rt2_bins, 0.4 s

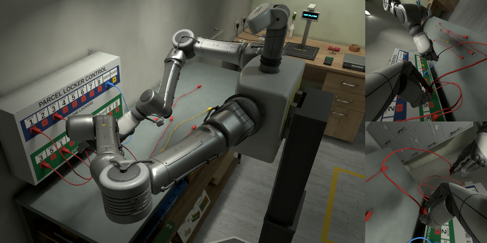R 570 163 212, 50 -9 -86, 19 98 0, 2, tips 17 38 134, 18 64 135, 7 48 68, -11 46 60. L 580 343 304, 51 7 -86, -17 98 -2, 2, tips 17 -38 134, 17 -64 135, 7 -49 68, -12 -46 60. Base. Camera -124 987 1028, 36 -75 -56, -89 -46 3

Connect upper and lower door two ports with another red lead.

0 197 131 113 127 106 154 255 129 128 128 128 128 128 128 128 128 128 128 128 192 121 154 130 106 102 255 128 128 128 128 128 128 128 128 128 128 128 128 128 128 128
